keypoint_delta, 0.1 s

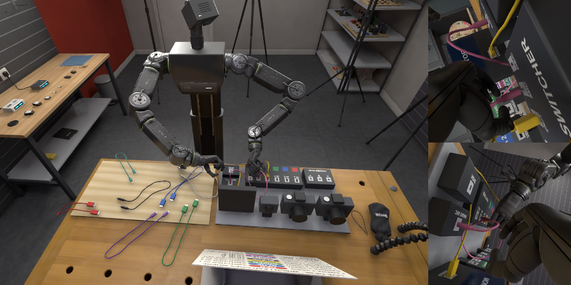R 2 793 660, 64 54 -55, 69 -8 72, 9, tips 14 24 91, 15 55 91, 5 36 62, -8 34 56, -18 33 50. L 183 841 685, 53 44 -72, 81 -2 58, 9, tips 15 -24 90, 15 -54 91, 5 -36 62, -8 -34 55, -18 -34 49. Base. Camera 925, -2 68 74, 100 4 0

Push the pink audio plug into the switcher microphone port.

R500500500503500503497501497t500500500i499500500m500500500r500500501l500501499 L502488498498516508490515502t500500500i500500500m500500500r500500500l500500500 B500500500
